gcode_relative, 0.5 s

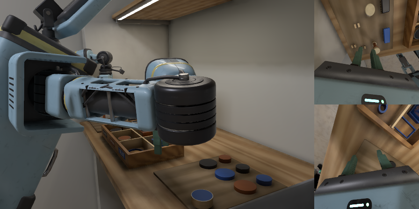R 338 -304 96, 0 0 -100, 84 54 0, 59. L 491 353 154, 0 0 -100, -64 -77 0, 24. Base. Camera -84 -843 358, 59 78 -19, 79 -61 -4

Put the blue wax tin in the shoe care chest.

T1 G91 G1 X-15.9 Y-115.9 Z-13.3
